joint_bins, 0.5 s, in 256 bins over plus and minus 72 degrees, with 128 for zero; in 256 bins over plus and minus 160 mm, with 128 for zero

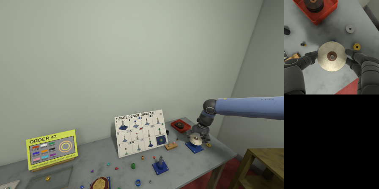R joints 110 36 -121 104 -60 -6 -116, 854 -210 94, 32 1 -95, 3 -100 0, 78, tips 0 -50 176, 15 50 178, -15 50 178. Torso joints 645. Base. Camera 145 22 702, 89 28 -35, 30 -95 -1

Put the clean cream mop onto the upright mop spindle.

128 128 128 128 128 128 128 150 128 105 130 128 148 130 128 149 130 128 128 128 128
